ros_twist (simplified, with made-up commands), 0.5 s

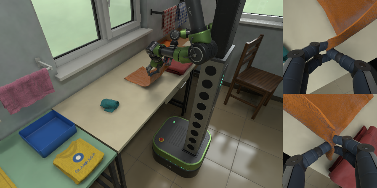R 275 -101 301, 38 0 -92, 68 -68 29, 2, tips 0 -7 141, 12 12 145, -12 12 146. L 276 127 323, 41 0 -91, -65 -70 -29, 0, tips 0 2 141, 12 -8 145, -12 -2 143. Base. Camera -282 1031 979, 46 -64 -62, -82 -57 -3

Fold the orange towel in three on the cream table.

right_twist: {linear: {x: -0.027, y: 0.000, z: -0.026}, angular: {x: 0.01, y: 0.06, z: 0.00}}
right_gripper: {position: 0.000}
right_thumb: {thumb_x: 0.000, thumb_y: 0.000, thumb_z: 0.000}
right_index: {index_x: 0.000, index_y: 0.000, index_z: 0.000}
right_middle: {middle_x: 0.000, middle_y: 0.000, middle_z: 0.000}
left_twist: {linear: {x: -0.027, y: 0.001, z: -0.025}, angular: {x: 0.00, y: 0.07, z: 0.00}}
left_gripper: {position: 0.000}
left_thumb: {thumb_x: 0.000, thumb_y: 0.000, thumb_z: 0.000}
left_index: {index_x: 0.000, index_y: 0.000, index_z: 0.000}
left_middle: {middle_x: 0.000, middle_y: 0.000, middle_z: 0.000}
cmd_vel: {linear: {x: 0.000, y: 0.000}, angular: {z: 0.000}}
